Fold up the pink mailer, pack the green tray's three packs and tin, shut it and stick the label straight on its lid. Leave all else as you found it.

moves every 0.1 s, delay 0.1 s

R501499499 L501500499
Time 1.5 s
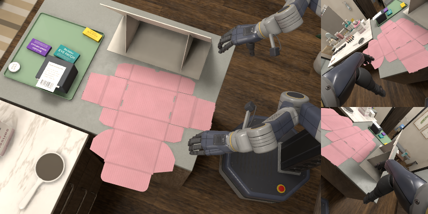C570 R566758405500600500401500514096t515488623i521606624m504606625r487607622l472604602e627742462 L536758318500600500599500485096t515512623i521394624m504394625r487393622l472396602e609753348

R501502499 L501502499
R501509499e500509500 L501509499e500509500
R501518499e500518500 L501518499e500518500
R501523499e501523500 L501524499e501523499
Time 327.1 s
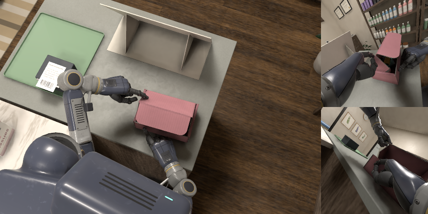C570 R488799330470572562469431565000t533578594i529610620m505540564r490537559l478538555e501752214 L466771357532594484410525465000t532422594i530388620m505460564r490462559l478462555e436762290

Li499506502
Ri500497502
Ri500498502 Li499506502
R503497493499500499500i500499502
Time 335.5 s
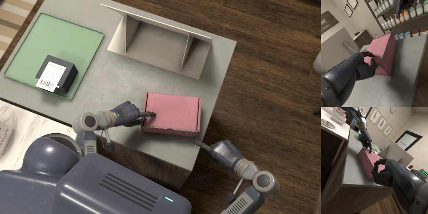C570 R539775313474593527437463568000t533578594i529610621m505540564r490537559l478538555e521762233 L474786346528596509416529453000t532422594i529386619m505460564r490462559l478462555e444755258

Li499505503e515499503
L500497500500500501500i499507503
L501487502500499499500i499508503
L495480502502496498500i499507503
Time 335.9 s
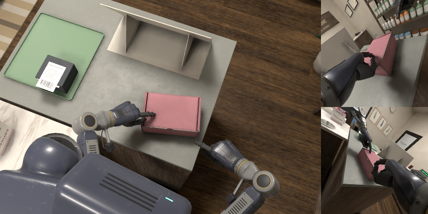C570 R539775313474593527437463568000t533578594i529610621m505540564r490537559l478538555e521762233 L474785346528595510417529453000t532422594i529390621m505460564r490462559l478462555e448755259

L484476500504491497500i500501500e514494492
L476477498505486497500i500497499
L472478498506484497500
L471480500506484496500
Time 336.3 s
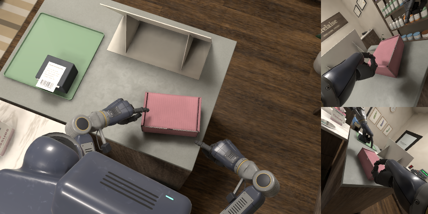C570 R539775313474593527437463568000t533578594i529610621m505540564r490537559l478538555e521762233 L467775347530593520426536443000t532422594i528392622m505460564r490462559l478462555e455751254

L471483503506483496500
L467487511506485497500
L461490521506488497500
L458492528506489497500e491518530
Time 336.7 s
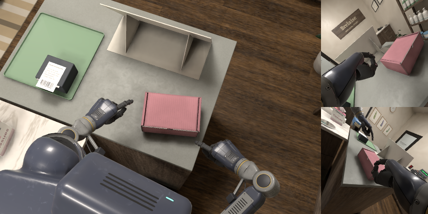C570 R539775313474593527437462568000t533578594i529610621m505540564r490537559l478538555e521762233 L453768351528589536443546431000t532422594i528391622m505460564r490462559l478462555e459751256

L458495530505489497500e488517532
L459496531505490497500
L459496532506490498500
L459497532506490498500
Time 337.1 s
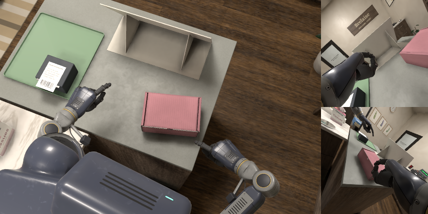C570 R539775313474593527437463568000t533578594i529610621m505540564r490537559l478538555e521762234 L435765366526584547457554428000t532422594i528391622m505460564r490462559l478462555e452758270

L460497531506489497500
L460496532506489497500
L461496532506490498500
L461496532506490498500
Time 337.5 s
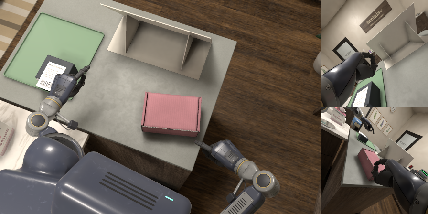C570 R539775313474593527437463568000t533578594i529610621m505540564r490537559l478538555e521762233 L417764381522579557471561427000t532422594i528391622m505460564r490462559l478462555e442762281

L461496532505489498500
L472497523504492498500
L488498509
hold
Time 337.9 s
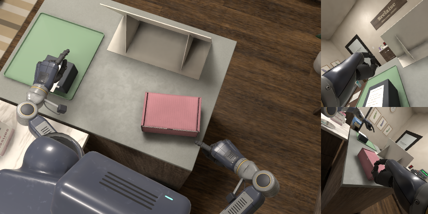C570 R539775313474593527437463568000t533578594i529610621m505540564r490537559l478538555e521762233 L403763393517574565482567428000t532422594i528391622m505460564r490462559l478462555e436762288

hold
hold
hold
B498500501
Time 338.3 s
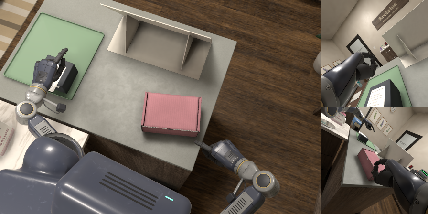C570 R539775313474593527437463568000t533578594i529610621m505540564r490537559l478538555e521762233 L403762393517574565482567428000t532422594i528391622m505460564r490462559l478462555e436762288

B489499505
B474497512
B460496518
B453495521
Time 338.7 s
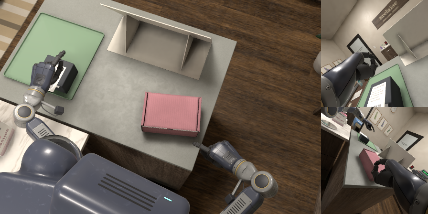C570 R535776309473593526435463566000t533578594i529610621m505540564r490537559l478538555e517762225 L397763386515575565483566427000t532422594i528391622m505460564r490462559l478462555e431762277

B454495521
B463496517
L504502506 B478498510
hold
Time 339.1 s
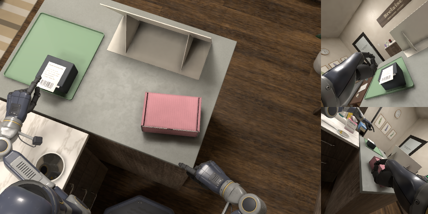C570 R524774292472593526431462562000t533578594i529610621m505540564r490537559l478538555e513762213 L382762361512574567488568427000t532422594i528391622m505460564r490462559l478462555e423762260

hold
hold
hold
hold
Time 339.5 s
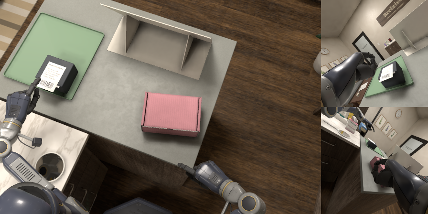C570 R525776295472593524431463562000t533578594i529610621m505540564r490537559l478538555e513762213 L383763364511575566488567426000t532422594i528391622m505460564r490462559l478462555e424762260

hold
hold
hold
hold
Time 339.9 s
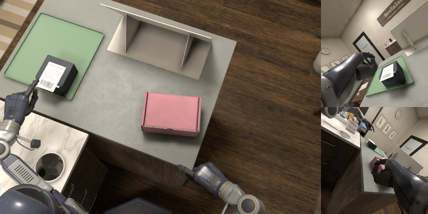C570 R524775293472593525431463562000t533578594i529610621m505540564r490537559l478538555e513762213 L382763362511574566488567427000t532422594i528391622m505460564r490462559l478462555e424762260

hold
Lt500501502m500500501
Lt499513515i499500501m500501511
Lt495539529i497502502m500492538r500500502l500500501
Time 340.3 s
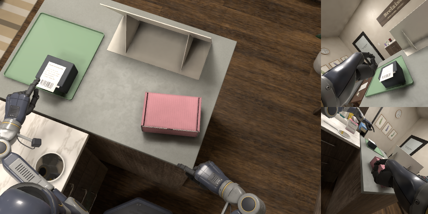C570 R524775294472593525431463562000t533578594i529610621m505540564r490537559l478538555e513762213 L382763363511574566488567427000t533423595i528391622m505460564r490462559l478462555e424762260

Lt489566529i496503502m500464556r500499505l501500502
Lt487569517i496504502m502441549
Lt487556502m501446525l501499504
Lt491532496m500467505
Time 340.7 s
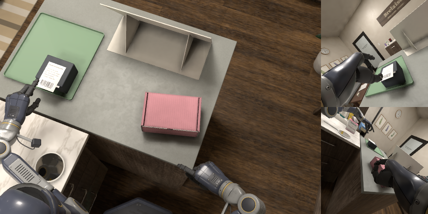C570 R524775294472593525431463562000t533578594i529610621m505540564r490537559l478538555e513762213 L382763363511574566488567427068t522490627i524393624m506419624r490461563l479462557e424762260

Lm500483499r500499502
Lm500491500
hold
L500501500501500500500t500496501i500505501m500507500r500499501
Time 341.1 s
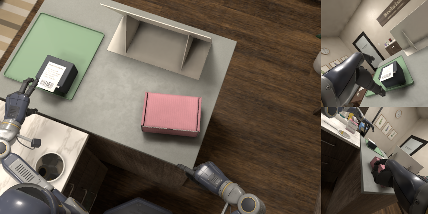C570 R524775294472593525431463562000t533578594i529610621m505540564r490537559l478538555e513762213 L382763363511574566488567427096t515512623i523394624m506394625r490460565l479461560e424762260

L501509502504500499500t500489501i500512501m500512500
L501517504507500499500t500487501i500513501m500512500
L501520505508499499500t500487500i500511500m500512500
L500520505508499499500t500489500i500511500m500512500
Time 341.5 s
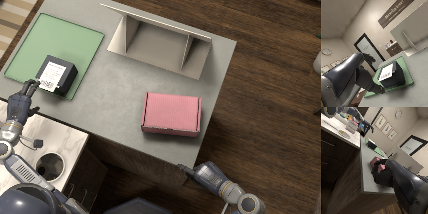C570 R524775294472593525431463562000t533578594i529610621m505540564r490537559l478538555e513762213 L382767364512569571489572432079t515500624i523407626m506406625r490460566l479461560e425762259

L501520505508499499500t500487500i500511500m500512500
L501520505508499499500t500486500i500511500m500512500
L501521505508500499500t500488500i500511500m500512500
L500518505507500499500t500490500i500512500m500512500
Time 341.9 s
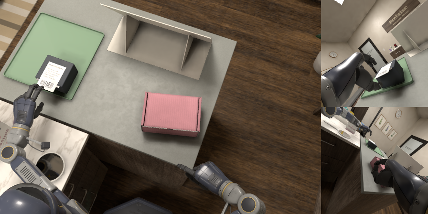C570 R524775294472593525431463562000t533578594i529610621m505540564r490537559l478538555e513762213 L383776367512560579491580441050t515485624i523420626m506421625r490460566l479461560e425762259

L500510502t500492500i500505500m500505500
L500502500501499500500t500498500i500505500m500504500
Lt500497500
Lt501495499i500506499m500505499l500500499
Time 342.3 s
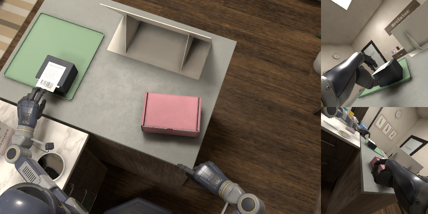C570 R524775294472593525431463562000t533578594i529610621m505540564r490537559l478538555e513762213 L383780369512556582492583445033t515477625i523429626m506429625r490460566l479461560e424762260

Lt500499500i500501500m500501500l501500500
Ll501500500
Lt500502500
L499498498
hold
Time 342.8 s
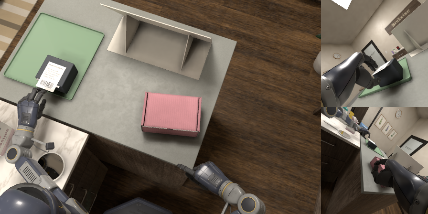C570 R524775294472593525431463562000t533578594i529610621m505540564r490537559l478538555e513762213 L383780369512556582492583444030t515476624i523431626m506431625r490460566l479461559e424762260

hold
hold
L502502509
L503504518
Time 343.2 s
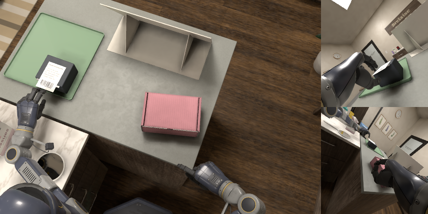C570 R524775294472593525431463562000t533578594i529610621m505540564r490537559l478538555e513762213 L383780370512556582492583444030t515476624i523431626m506431625r490460566l479461559e423762260

L504503521
L503501519
L502499510
hold
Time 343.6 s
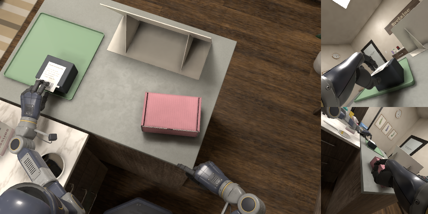C570 R524775294472593525431463562000t533578594i529610621m505540564r490537559l478538555e513762213 L384781378512556582492583444030t515476624i523431626m506431625r490460566l479461559e420762264

hold
hold
Lt500496500i500505500m500504500
Li500506500m500505500
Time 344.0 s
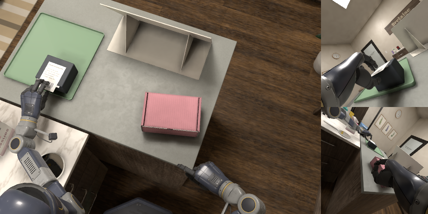C570 R524775294472593525431463562000t533578594i529610621m505540564r490537559l478538555e513762213 L384781378512556582492583444029t515476624i523431626m506431625r490460566l479461559e420762264

Lt500496500i500506500m500505500
Lt500496501i500506500m500505500
Lt500497500i500506500m500505500
Lt500496500i500506500m500505500
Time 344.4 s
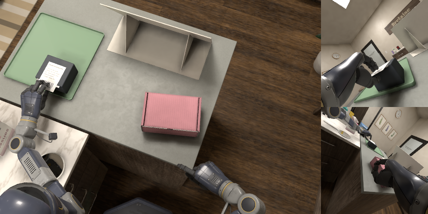C570 R524775294472593525431463562000t533578594i529610621m505540564r490537559l478538555e513762213 L384781378512556582492583444017t515471625i523439626m506438625r490460566l479461559e420762264

Lt500495500i500506500m500505500
Li500506500m500505500
Lt499496500i500507500m500505500
Lt499495500m500505500
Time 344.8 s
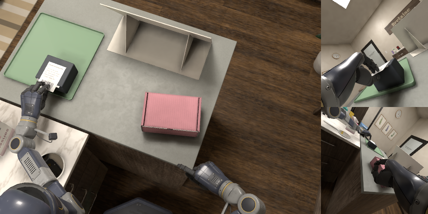C570 R524775294472593525431463562000t533578594i529610621m505540564r490537559l478538555e513762213 L384781378512556582492583444006t515466625i524446626m506444626r490460566l479461559e420762264

Lt500495500i500502499m500505500
Lt500494500
Lt501495498i499506498m500502498
Lt501489495i498509497m500505496r500500498l500500498
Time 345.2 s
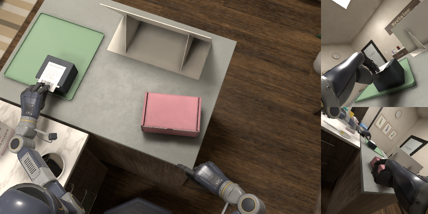C570 R524775294472593525431463562000t533578594i529610621m505540564r490537559l478538555e513762213 L384781378512556582492583445002t515464625i524447626m506447626r490460566l479461559e420762264

Lt502483493i497512496m499508495r500500497l500500497
hold
Lt502483494r500500497l501500497
Lr500500497
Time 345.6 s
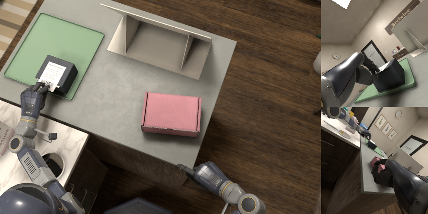C570 R524775294472593525431463562000t533578594i529610621m505540564r490537559l478538555e513762213 L384780378512556582492583445000t515463624i524449626m506448625r490460563l479461556e420762264

L500502500l501499498
Lr500500497l500500498
hold
L500500499r500499497l500500498
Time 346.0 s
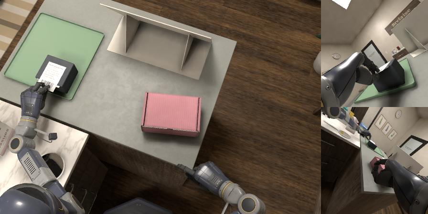C570 R524775294472593525431463562000t533578594i529610621m505540564r490537559l478538555e513762213 L384781378512556582492583445000t515463624i524449626m505448625r490460559l479461554e420762264

L498493495
L496485490
L495479486500500500500i497511496r499499498l500499499
L495472485
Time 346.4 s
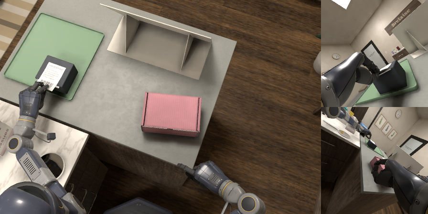C570 R524775294472593525431463562000t533578594i529610621m505540564r490537559l478538555e513762213 L383775375512556582492583445000t515460623i523450626m505448624r490459557l479460552e421762262

L502465490500500500500
L511463495498500500500
L528471496492499501500i498508497r500498499l500499499
L543480494487498501500
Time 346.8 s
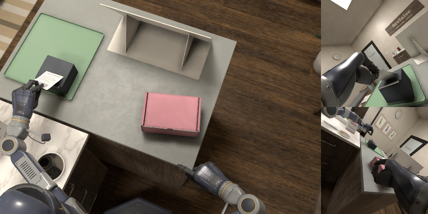C570 R524775294472593525431463562000t533578594i529610621m505540564r490537559l478538555e513762213 L388762372511561579492579440000t515460623i523451625m505448624r490458556l478459551e425762258

L550484491486497501500
L551486490486497501500
L551487490486497501500
L551488491486498501500
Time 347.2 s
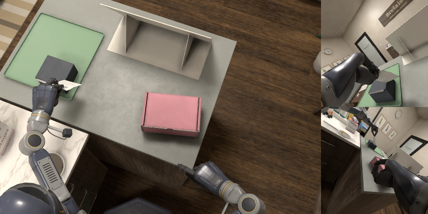C570 R525775294472593525431463562000t533578594i529610621m505540564r490537559l478538555e513762213 L411756368507576564493564424000t515460623i524451625m505448624r490457556l478459551e430761249

L550489491486498501500
R501499502 L549490491486497501500
R506498515499499499500 L549492491487496501500
R512496529498499497500 L549494490489496501500
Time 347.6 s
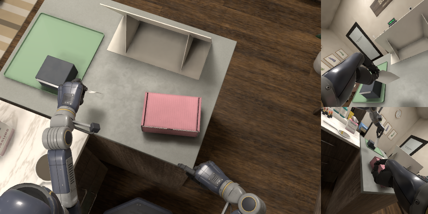C570 R526775297472593524431463562000t533578594i529610621m505540564r490537559l478538555e516762215 L433753363503588547495547412000t515460623i524451625m505448624r490457556l478459551e425762251

R515496535498498497500 L549498489499496501500
R515496536498498497500 L550502487509496501500
R515495535498499497500 L551505484513497501500e505496471
R515494534498499496500 L550506483515498500500e503496476
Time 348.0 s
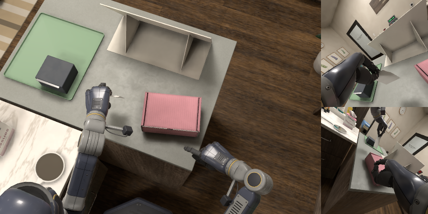C570 R533773313476595520427469561000t533578594i529610621m505540564r490537559l478538555e530761229 L455753358499584554499554416000t515460623i524451625m505448624r490457556l478459551e423761247

R514495534498498496500 L549507485515498500500e498498489
R514495536498498497500 L552509485514498501500
R514495537498499497500 L551509487514497500500
R514496536498499497500 L550508487515498500500
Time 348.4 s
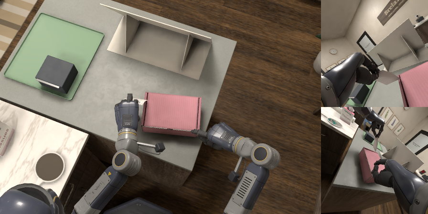C570 R539771328480597515424475560000t533578594i529610621m505540564r490537559l478538555e542755243 L477756352496571570501570429000t515460623i524451625m505448624r490457556l478459551e421762250

R514496534499499496500 L548508486515498500500
R514495534499499496500 L546508486514497500500
R513495534498498497500 L547507487514497500500
R513495533498498497500 L547506488513497500500
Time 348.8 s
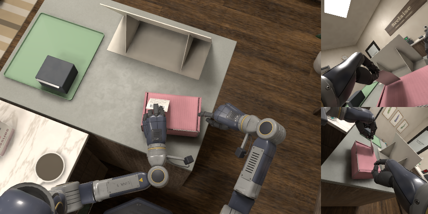C570 R546770344484598511422481559000t533578594i529610621m505540564r490537559l478538555e549745258 L498760347493553585503585447000t515460623i524451625m505448624r490457556l478459551e424759282

R509496521 L531503491508498500500
L511500495
hold
hold
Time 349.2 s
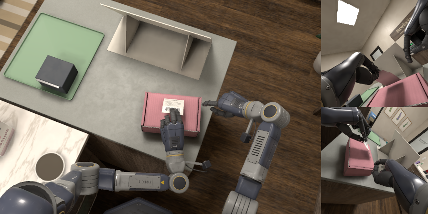C570 R549769350486598510421482559000t533578594i528610621m505540564r490537559l478538555e551741263 L507760345492546588504589454000t515460623i524451625m505448624r490457556l478459551e433756289

hold
hold
L500501501
R499500500 L499501501
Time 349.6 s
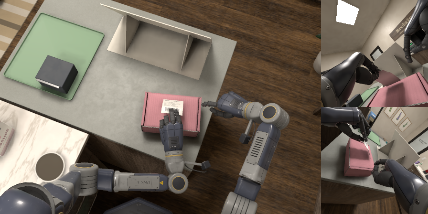C570 R549769350486598510421482559000t533578594i528610621m505540564r490537559l478538555e551741263 L507760345492547588504588453000t515460623i524451625m505448624r490457556l478459551e433756289

hold
hold
Lt503485494
hold
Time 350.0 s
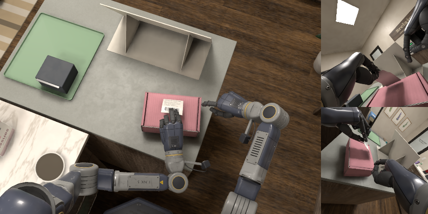C570 R548769350486598511421482559000t533578594i528610621m505540564r490537559l478538555e551741263 L506761345492547588504588453000t515460623i524451625m505448624r490457556l478459551e433756289

L499502500
L498509502502500500500
L497516502503500500500
L498520496
L498520492501500500500
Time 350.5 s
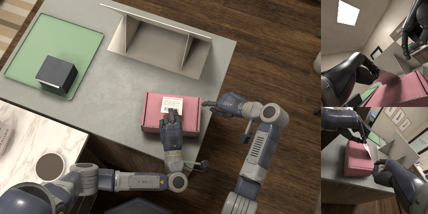C570 R548770350486598510421482559000t533578594i528610621m505540564r490537559l478538555e551741263 L506766346492544589504590456000t515460623i524451625m505448624r490457556l478459551e433757288

L498519492
L498517492
L498517493
L499514495
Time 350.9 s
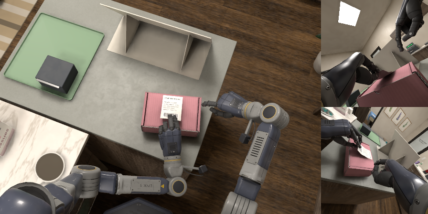C570 R548769350486598511421482559000t533578594i528610621m505540564r490537559l478538555e551741263 L506774343492544590504590456000t515460623i524451625m505448624r490457556l478459551e435757286

L499507497
hold
hold
hold
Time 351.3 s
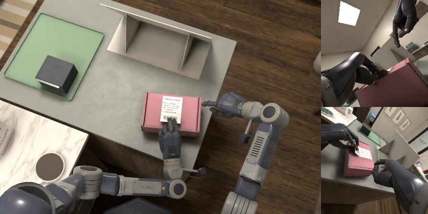C570 R548770350486598510421482559000t533578594i528610621m505540564r490537559l478538555e551741263 L506777342492544590504590456000t515460623i524451625m505448624r490457556l478459551e435757286

hold
hold
L499499498
L499499497
hold
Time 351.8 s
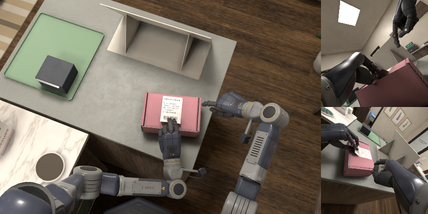C570 R548769350486598510421482559000t533578594i528610621m505540564r490537559l478538555e551741263 L505777342492544589504590456000t515460623i524451625m505448624r490457556l478459551e435757286

hold
hold
R496500500
R481504504
